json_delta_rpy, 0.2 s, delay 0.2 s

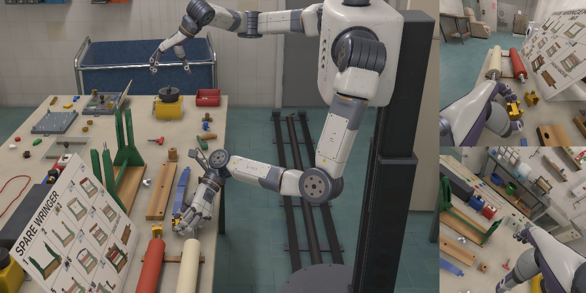R 607 -148 345, 0 0 -100, 100 0 0, 96, tips 15 -12 123, 21 106 124, 4 106 125, -13 107 122, -28 104 102. L 554 257 20, 70 13 -71, 18 -98 0, 44, tips 15 -17 124, 24 -76 125, 7 -76 125, -10 -40 66, -21 -39 60. Base. Camera 362 1465 882, 5 -89 -45, -100 -5 -2

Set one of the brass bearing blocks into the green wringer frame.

{"left": {"grip": 0.30, "thumb": {"thumb_x": -0.1, "thumb_y": -12.3, "thumb_z": 0.0}, "index": {"index_x": 0.1, "index_y": 11.9, "index_z": 0.3}, "middle": {"middle_x": 0.0, "middle_y": 11.1, "middle_z": -0.1}}}
